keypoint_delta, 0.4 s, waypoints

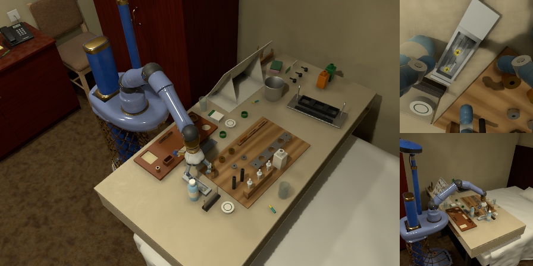R -80 1368 989, 7 99 -8, 65 1 76, 79, tips 0 -48 146, 41 24 146, -41 24 146. Base. Camera 2332, -4 74 67, 100 5 0

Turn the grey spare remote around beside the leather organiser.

R501508495497500495506501499t500500500i500500500m500500500 B500500500
